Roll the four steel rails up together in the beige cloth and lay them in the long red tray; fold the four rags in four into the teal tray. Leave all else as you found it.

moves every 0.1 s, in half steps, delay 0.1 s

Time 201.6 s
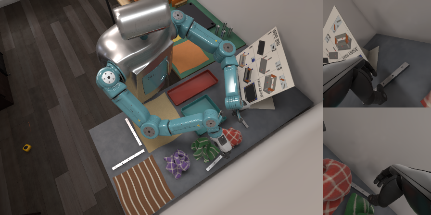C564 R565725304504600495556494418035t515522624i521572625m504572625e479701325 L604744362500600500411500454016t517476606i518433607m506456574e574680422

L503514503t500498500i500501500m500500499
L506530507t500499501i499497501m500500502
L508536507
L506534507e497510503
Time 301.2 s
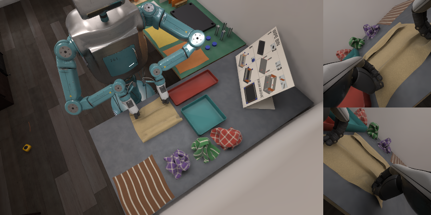C564 R448751364501600498551497414000t515546621i521554624m504553623e366719365 L490750388497600504449495586005t515463624i521443625m505443625e539681445

L500504504t500496500i500505500m499505500
Lt500494500i500505500m500505500
L499502502i500504500m500505500
Lt500495500i500505499m500505500
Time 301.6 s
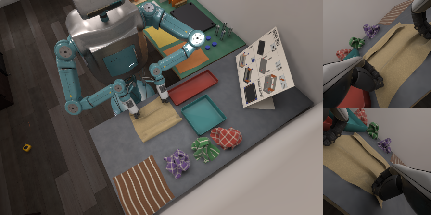C564 R448751364501600498551497414000t515546621i521554624m504553623e366719365 L490750389497600504449495586000t515459625i521448626m504448625e539681445

Lt500494500i500505499m500505500
Lt501494498m500501499
Lt501487495i499508497m501503498
Lt502479492i498514494m501507496
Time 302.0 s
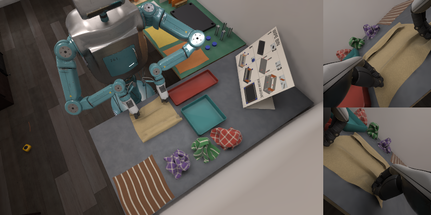C564 R448751364501600498551497414000t515546621i521554624m504553623e366719365 L490750389497600504449495586000t515458626i522449626m504451625e539681445

Lm501507497
hold
hold
L502494501498500496500
L501484503490500494500
